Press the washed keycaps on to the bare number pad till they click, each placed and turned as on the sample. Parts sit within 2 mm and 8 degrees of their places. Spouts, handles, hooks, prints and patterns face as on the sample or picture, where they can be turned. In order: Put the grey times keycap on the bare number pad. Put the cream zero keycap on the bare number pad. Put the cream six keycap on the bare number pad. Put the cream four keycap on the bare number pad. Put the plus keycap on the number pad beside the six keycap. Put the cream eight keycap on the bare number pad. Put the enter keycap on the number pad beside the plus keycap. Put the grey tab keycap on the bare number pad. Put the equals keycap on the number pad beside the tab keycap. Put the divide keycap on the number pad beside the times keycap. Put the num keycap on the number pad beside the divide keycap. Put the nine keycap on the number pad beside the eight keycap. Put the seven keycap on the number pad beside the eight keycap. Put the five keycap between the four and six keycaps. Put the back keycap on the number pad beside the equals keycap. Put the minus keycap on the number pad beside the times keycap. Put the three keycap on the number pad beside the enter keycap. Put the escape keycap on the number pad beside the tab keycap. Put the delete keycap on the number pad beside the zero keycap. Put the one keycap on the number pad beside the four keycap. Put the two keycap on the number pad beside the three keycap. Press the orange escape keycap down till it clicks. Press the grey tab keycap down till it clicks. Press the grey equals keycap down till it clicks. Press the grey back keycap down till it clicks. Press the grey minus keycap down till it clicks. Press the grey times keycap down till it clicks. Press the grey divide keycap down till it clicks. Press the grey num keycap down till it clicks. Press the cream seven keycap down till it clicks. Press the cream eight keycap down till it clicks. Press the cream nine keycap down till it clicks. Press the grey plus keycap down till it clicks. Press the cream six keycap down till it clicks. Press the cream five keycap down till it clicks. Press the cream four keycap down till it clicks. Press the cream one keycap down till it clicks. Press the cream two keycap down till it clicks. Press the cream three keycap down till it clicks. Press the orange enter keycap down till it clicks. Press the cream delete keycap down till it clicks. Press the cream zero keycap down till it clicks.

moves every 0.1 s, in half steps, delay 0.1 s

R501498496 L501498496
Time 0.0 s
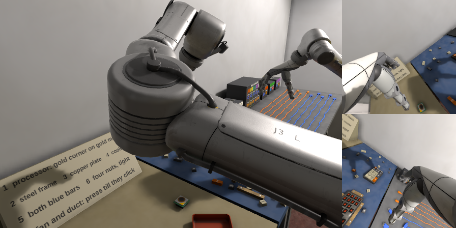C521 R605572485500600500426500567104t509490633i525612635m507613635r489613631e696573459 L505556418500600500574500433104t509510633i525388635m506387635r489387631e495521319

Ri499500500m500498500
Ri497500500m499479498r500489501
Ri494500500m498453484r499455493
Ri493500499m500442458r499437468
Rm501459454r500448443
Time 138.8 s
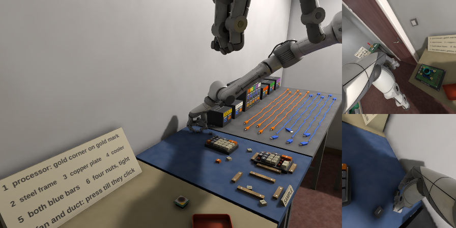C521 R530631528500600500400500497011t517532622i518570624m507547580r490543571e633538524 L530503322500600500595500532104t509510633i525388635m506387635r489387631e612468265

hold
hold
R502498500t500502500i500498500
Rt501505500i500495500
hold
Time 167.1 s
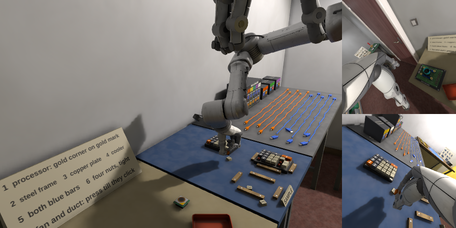C521 R554621457499600500577501564003t517537623i518565624m507547573r490545565e579528497 L530503322500600500595500532104t509510633i525388635m506387635r489387631e612468265

R594496493500542498500
R592502491500542498500
R586506492500542498500
R574508493498542498500
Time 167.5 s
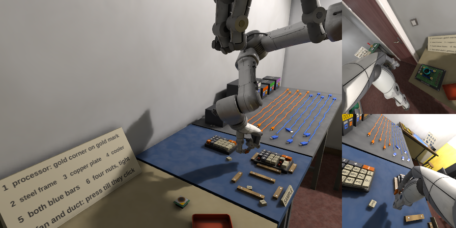C521 R572621455499600501592501539003t517537623i518565624m507547573r490545565e586526505 L531503322500600500595500532104t509510633i525388635m506387635r489387631e612468265

R556508494498542498500
R538508496498544498500
R520504498500556500500
R508502500500570500500
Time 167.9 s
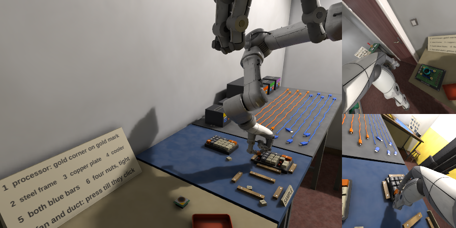C521 R582622454500600500600500509003t517537623i518565624m507547573r490545565e592525510 L531503322500600500595500532104t509510633i525388635m506387635r489387631e612468265

R502498500498582500500
R502498500498588500500e533464532
R502498500498592500500
R502498500498592500500
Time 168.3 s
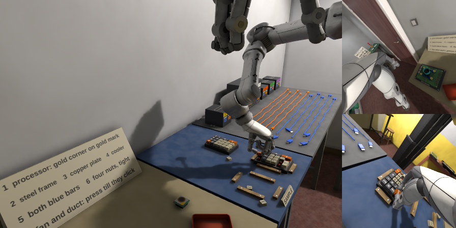C521 R583623454500600501588501452003t517537623i518565624m507547573r490545565e599520517 L530503322500600500595500532104t509510633i525388635m506387635r489387631e612468265

R502498500498592500500
R502498502498592502500
R502498502498592502500
R502500502498590502500
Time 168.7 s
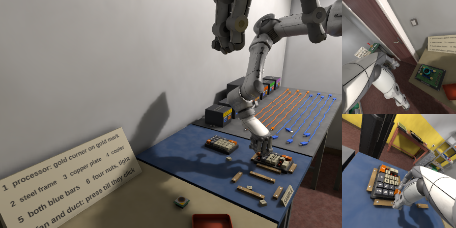C521 R582623455500600501540501408003t517537623i518565624m507547573r490545565e608511523 L530503322500600500595500532104t509510633i525388635m506387635r489387631e612468265

R502500500498578502500
R504498497498566502500e553508520
R505498493498560502500
R509498494498566502500
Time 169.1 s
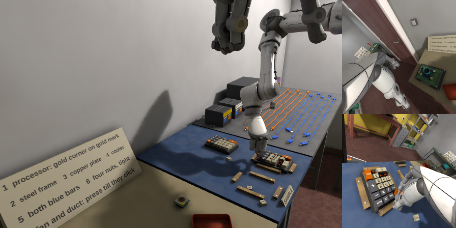C521 R582623455501600501487501401003t517537623i518565624m507547573r490545565e616507527 L530503322500600500595500532104t509510633i525388635m506387635r489387631e612468265

R507498496498572502500
R503498504499570504500
R501498506501558504500
R501500504503538504500
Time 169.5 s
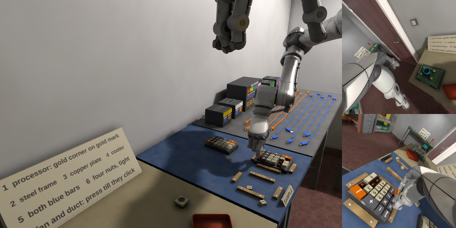C521 R583622454501600499444500417003t517537623i518565624m507547573r490545565e645526530 L531502322500600500595500532104t509510633i525388635m506387635r489387631e612468265

R500500500503518504500
Ri501495498m500500499
hold
R502498500500500500500
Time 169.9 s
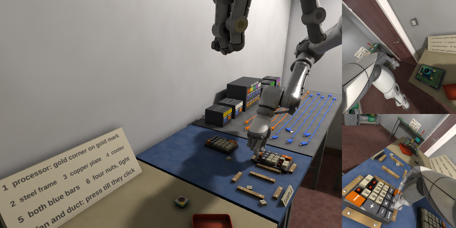C521 R582623454500600500434500425003t517537623i518565624m507547573r490545565e657536527 L530503322500600500595500532104t509510633i525388635m506387635r489387631e612468265

hold
hold
R502502500500504500500
R500506498500506500500t500503499i500497498
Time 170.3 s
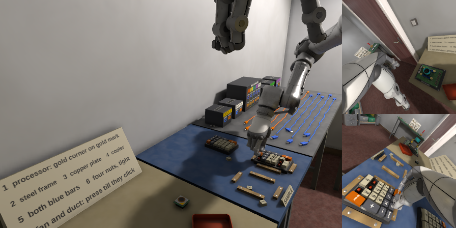C521 R583623454500600500434500425003t517537623i519565624m507547572r490545565e657535527 L531503322500600500595500532104t509510633i525388635m506387635r489387631e612468265

R502508498500506500500t500501500i500499500
R502506500t500499500i500501500
hold
Rt500499500i500501500
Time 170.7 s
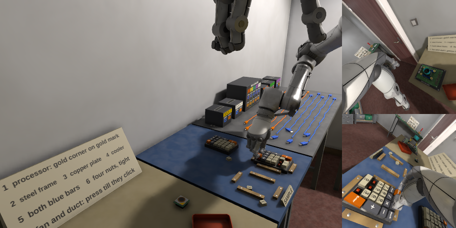C521 R582624455500600500431500427004t517536623i518566624m507547572r490545565e659538526 L530503322500600500595500532104t509510633i525388635m506387635r489387631e612468265

Rt500499500i500501500
Rt500497500i500503500
Rt500496500i500504500
Ri500502500m500500504r500499503
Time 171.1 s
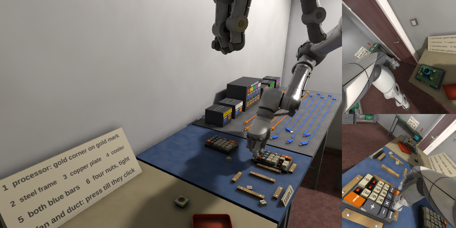C521 R582624455500600500431500427008t517534623i518568624m507547572r490545565e659538526 L530503322500600500595500532104t509510633i525388635m506387635r489387631e612468265

Rm500500506r500499505
R502496498r500499505
R502486498m499500504r500500503
R502478500r500500502
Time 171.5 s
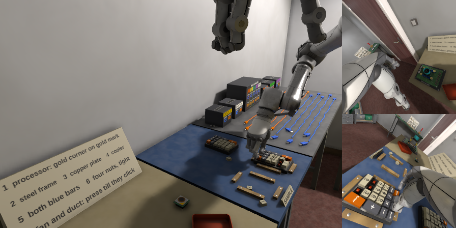C521 R582624454500600500431500427011t517532623i518570624m507547578r490543570e659538526 L530503322500600500595500532104t509510633i525388635m506387635r489387631e612468265

R494478501500504502500
R485486505500512502500
R465490509500518500500
R446494513500522500500
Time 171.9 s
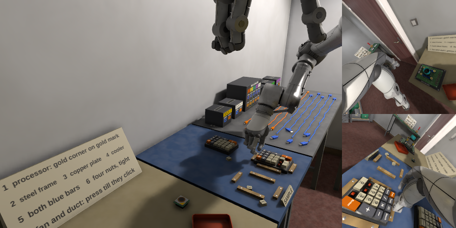C521 R580621455500600500427500431011t516532623i518570624m506547580r490543571e660538526 L531503322500600500595500532104t509510633i525388635m506387635r489387631e612468265

R428496517500524500500
R422498520500524500500
R424498520500524502500
R436498515500524502500
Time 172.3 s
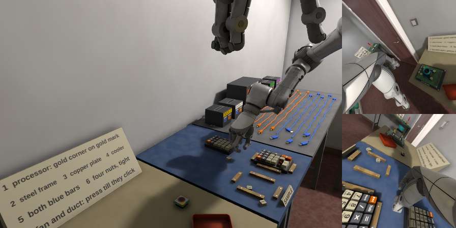C521 R565620459500600500417500444011t516532623i518570624m506547580r490543571e654544524 L530503322500600500595500532104t509510633i525388635m506387635r489387631e612468265

R453498512502522502500
R471498508502516500500
R488498502500508502500
R498498498500502502500
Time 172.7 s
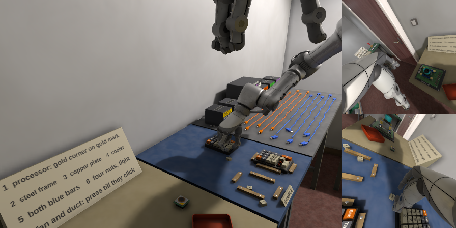C521 R555620462500600500410500456011t516532623i518570624m506547580r490543571e650551520 L530503322500600500595500532104t509510633i525388635m506387635r489387631e612468265

hold
R502498500
hold
hold
R502498500
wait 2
R502518500
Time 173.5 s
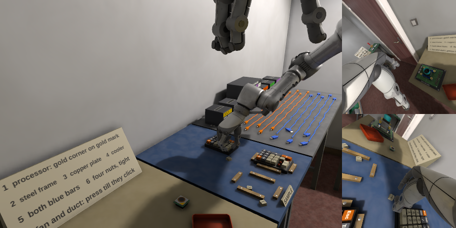C521 R555621462500600500410500456011t516532623i518570624m506547580r490543571e650551519 L530503322500600500595500532104t509510633i525388635m506387635r489387631e612468265

R502540500
R502546500
R502538500
R502526500
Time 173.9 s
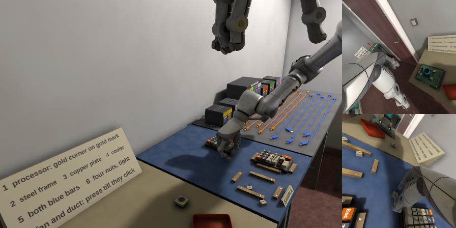C521 R555628462500600500410500456011t516532623i518570624m506547580r490543571e651555517 L530503322500600500595500532104t509510633i525388635m506387635r489387631e612468265

R504518499
hold
hold
hold
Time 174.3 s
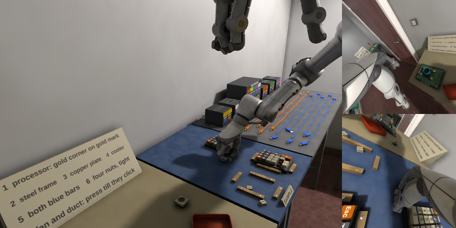C521 R555632462500600500410500456011t516532623i518570624m506547580r490543571e651557515 L530503322500600500595500532104t509510633i525388635m506387635r489387631e612468265

Rt501505500i500496500
Rt501506500i500494500
Rt501506499i500494499
Rt501506499i501494499
Rt500503499i500497499
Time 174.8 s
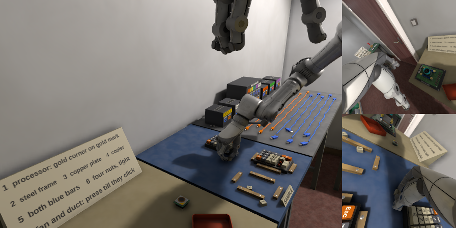C521 R555632462500600500410500456004t517536623i518566624m506547580r490543571e651557515 L530503322500600500595500532104t509510633i525388635m506387635r489387631e612468265

Rt500504499i500496498m500500498r500500497
R502494500m500500496
R502484500i501496498r500500497
R507470496500496500500m500500497r500500497
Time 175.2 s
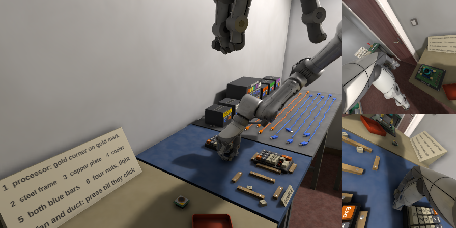C521 R555631462500600500410500456003t517537623i518565624m506547578r490543569e651557515 L530503322500600500595500532104t509510633i525388635m506387635r489387631e612468265

R517458494500486500500m500500497
R536456488500476500500
R558460482500466498500r499501498
R579470475500460498500
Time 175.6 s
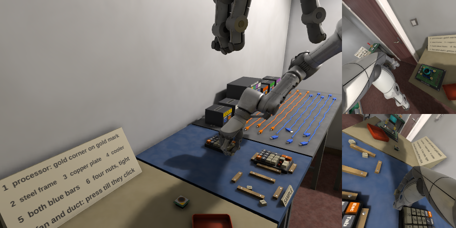C521 R558624461499600500414500448003t517537623i519565624m507547574r490543566e650549521 L530503322500600500595500532104t509510633i525388635m506387635r489387631e612468265

R592480471500458500500
R600490469500460500500
R602494469500460498500
R604500468498458498500
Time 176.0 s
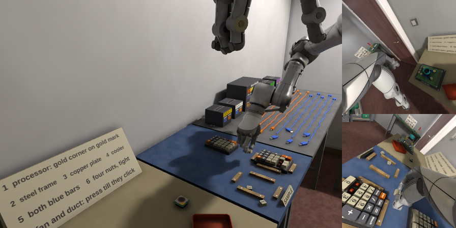C521 R575620455499600501432500426003t517537623i519565624m507547573r489545564e652535528 L530503322500600500595500532104t509510633i525388635m506387635r489387631e612468265

R604504468498458498500
R598508469500458498500
R588508471500458498500
R571508477500458498500
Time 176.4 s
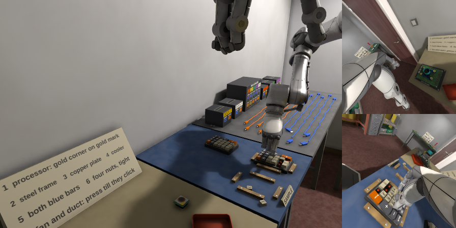C521 R596621449500600500457500410003t517537623i519565624m507547573r489545564e652525531 L531503322500600500595500532104t509510633i525388635m506387635r489387631e612468265

R552508483500458498500
R531506490500450500500
R513502495500438498500e360444486
R502500502500428498500e358448476
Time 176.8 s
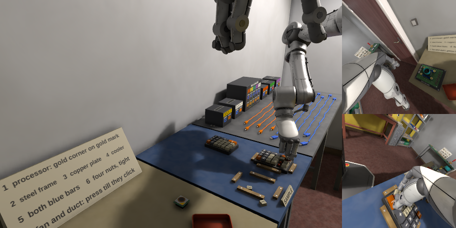C521 R607622445499600500487500401003t517537623i519565624m507547573r489545564e640519531 L531503322500600500595500532104t509510633i525388635m506387635r489387631e612468265

R498498502500420498500
R502496500500416498500e397488466
R502494498500412498500
R505496495500412498500
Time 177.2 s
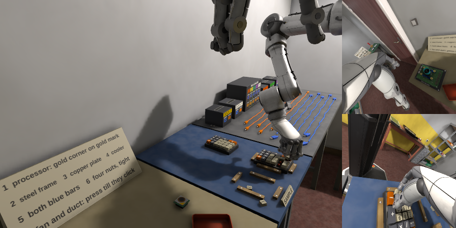C521 R607623446499600500540501408003t517537623i519565624m507547573r489545564e616511526 L530503322500600500595500532104t509510633i525388635m506387635r489387631e612468265

R504496497502412498500
R502498498502412498500
R499500496502412498500
R499500496502412500500
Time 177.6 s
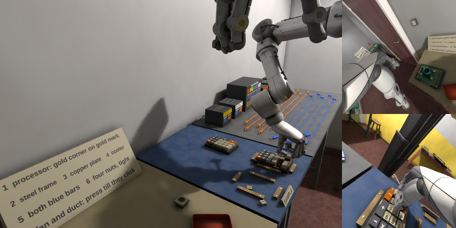C521 R608622446499600499586500449003t517537623i519565624m507547573r489545564e605517520 L531503322500600500595500532104t509510633i525388635m506387635r489387631e612468265

R500498498502412500500
R500498498502412500500
R500500498502414502500
R500500498502414502500
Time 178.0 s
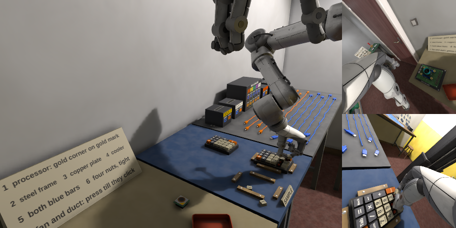C521 R607622446500600499600500508003t517537623i519565624m507547573r489544564e596527512 L530503322500600500595500532104t509510633i525388635m506387635r489387631e612468265

R502498498502412502500e454536446
R499498496502422502500
R499498496502440502500
R502500498502462500500
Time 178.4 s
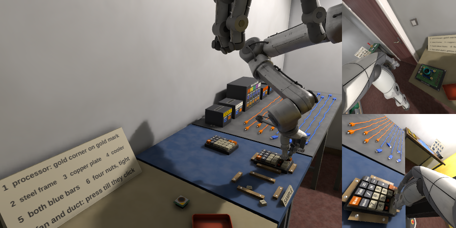C521 R607622446500600499578500563003t517537623i519565624m507547573r489544564e588533504 L530503322500600500595500532104t509510633i525388635m506387635r489387631e612468265

hold
hold
hold
hold
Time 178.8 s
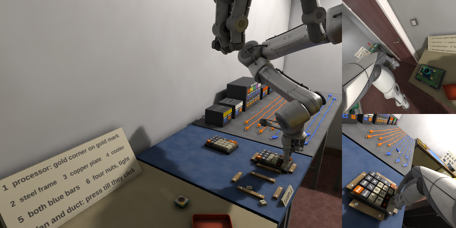C521 R607622446500600500567500575003t517537623i519565624m507547573r489545564e587536501 L530503322500600500595500532104t509510633i525388635m506387635r489387631e612468265

R502502498500502502500
R504508497500504502500t500503499i500498499
R504510497t500501500i500499500
R504506499500502500500t500499500i500501500
R502502500
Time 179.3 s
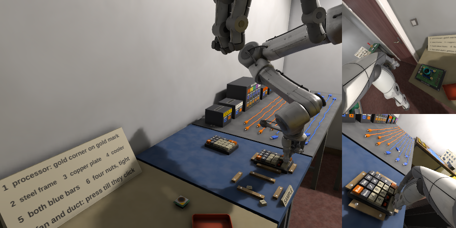C521 R607624445500600500568500573003t517537623i519565624m507547573r489545564e587537501 L530503322500600500595500532104t509510633i525388635m506387635r489387631e612468265

Rt500499500
Rt500499500i500501500
Rt500497500i500503500
Rt499496500i499505500
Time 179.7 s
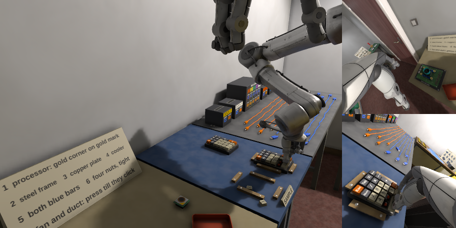C521 R607624446500600500568500573005t517535623i519566624m507547573r489544564e587537501 L530503322500600500595500532104t509510633i525388635m506387635r489387631e612468265

Ri499503500
Ri500502500
hold
hold
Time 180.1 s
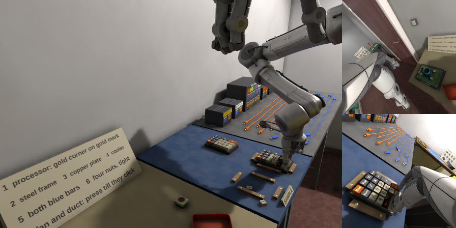C521 R607624446500600500568500573011t517532623i518570624m507547573r489545564e587537501 L530503322500600500595500532104t509510633i525388635m506387635r489387631e612468265

R502488500
R502478498
R496478491500504500500i500499500m500500502r500499502
R490484482500510500500m500500504r500499504
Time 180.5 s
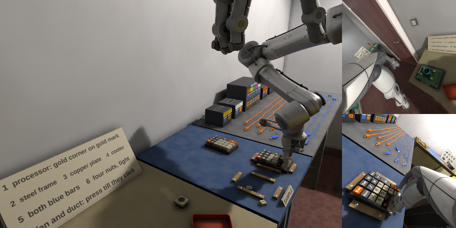C521 R607622445500600500568500573011t516532623i518571624m507547573r489545564e587536501 L530503322500600500595500532104t509510633i525388635m506387635r489387631e612468265

R477490466500518500500m500500505r500499505
R461492451500522500500m500500504r500500504
R448494435500522500500m500500503r501500503
R441496424500522500500
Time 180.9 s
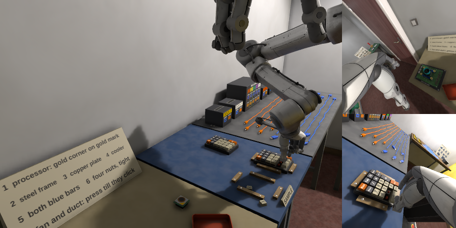C521 R602620439500600500576500565011t516531623i518570624m507547578r489543569e583535498 L531503322500600500595500532104t509510633i525388635m506387635r489387631e612468265

R439498421500524500500r500500501
R439498421498524500500
R439498421498524500500t500500499
R439498423500524500500
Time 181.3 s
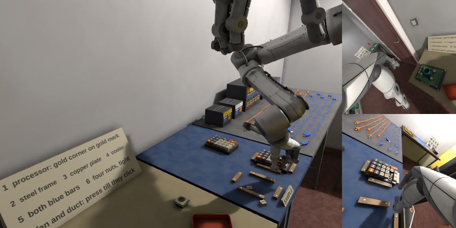C521 R589620423500600500586500552011t516531623i518570624m507547580r489543571e575538486 L530503322500600500595500532104t509510633i525388635m506387635r489387631e612468265

R439498421500522502500
R437498421498522502500
R445500430498522502500
R452500438498524500500
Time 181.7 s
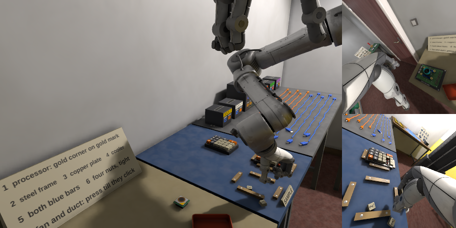C521 R576620407500600500593500537011t517532622i518570624m507547580r489543571e569541473 L530503322500600500595500532104t509510633i525388635m506387635r489387631e612468265

R464500454498520500500
R475500470498514502500
R491500486500508502500
hold
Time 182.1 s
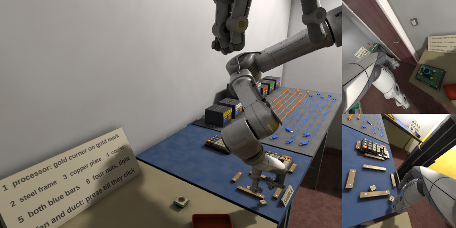C521 R567620397500600500597500523011t517531622i518570624m507547580r489543571e567542466 L530503322500600500595500532104t509510633i525388635m506387635r489387631e612468265

R502498500
hold
R502502500
R502518500
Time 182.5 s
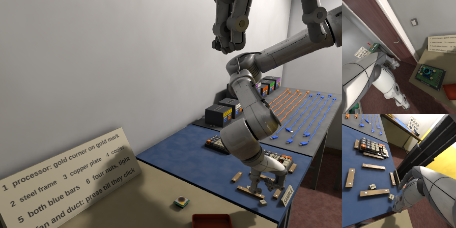C521 R567620396500600500598500522011t517531622i518570624m507547580r489543571e567542465 L531503322500600500595500532104t509510633i525388635m506387635r489387631e612468265

R502538500
R502546502
R502542502
R502528500
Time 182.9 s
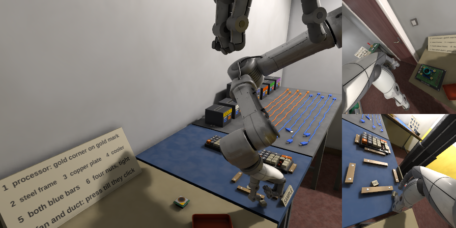C521 R567628397500600500598500522011t517531622i518570624m507547580r489543571e568546464 L530503322500600500595500532104t509510633i525388635m506387635r489387631e612468265

R502518500
R502508500
hold
hold
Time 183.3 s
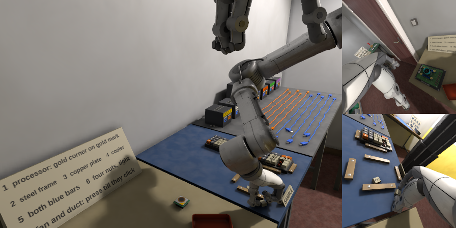C521 R567632396500600500598500522011t517531622i518570624m507547580r489543571e569548462 L531503322500600500595500532104t509510633i525388635m506387635r489387631e612468265

Rt500501500i500498500
Rt501504500i500495500
Ri500495500
Rt500504500i500494500
Rt501504500i501494499
Rt500501500i500499499
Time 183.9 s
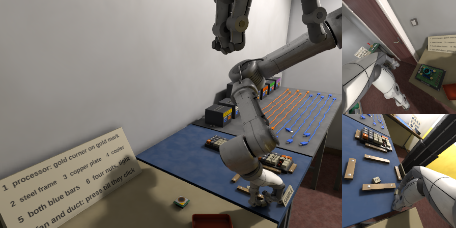C521 R567632396500600500598500522005t517535622i518565624m507547580r489543571e569548462 L530503322500600500595500532104t509510633i525388635m506387635r489387631e612468265

Rt500503499i500497498m500500499r500500499
Ri500497498m500500497r500500497
Rt500504499i500496499m500500496
R502490502r500500497
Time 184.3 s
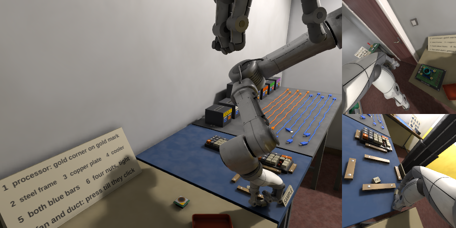C521 R567632396500600500598500522004t517536622i519564624m507547579r489543570e569548462 L530503322500600500595500532104t509510633i525388635m506387635r489387631e612468265

R504480501500502500500m500500497r500500497
R508466507500508500500i501496498m500500497r500501497
R511456514500516500500e497474533
R521456530498526500500
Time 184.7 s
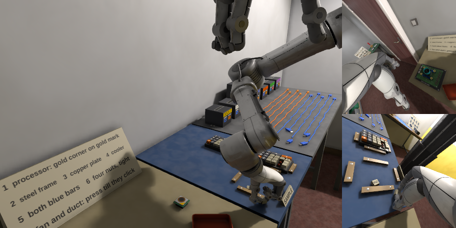C521 R567628397500600500598500520003t517536622i519564624m507547574r489544566e569546464 L530503322500600500595500532104t509510633i525388635m506387635r489387631e612468265

R532464546500532500500
R543476560500536498500
R547484568500536498500
R550492571500538500500
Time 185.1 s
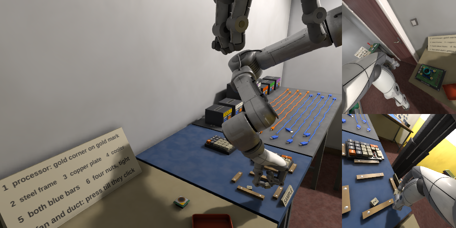C521 R573621406499600500600501499003t517536622i519563624m507547573r489544565e573541480 L530503322500600500595500532104t509510633i525388635m506387635r489387631e612468265

R550498571500538500500
R550500571500536498500
R550500571500536498500
R550502571500536500500
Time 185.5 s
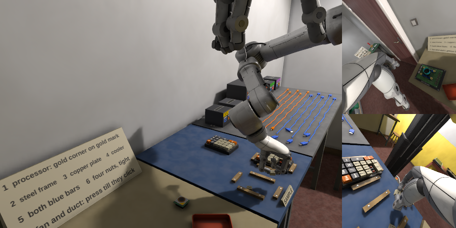C521 R583620420500600500596500472003t517536622i519563624m507547573r489544565e584535499 L531503322500600500595500532104t509510633i525388635m506387635r489387631e612468265

R549504569500536500500
R546506564500536500500
R540508555500536500500
R531508541500530500500i500497499m500501499
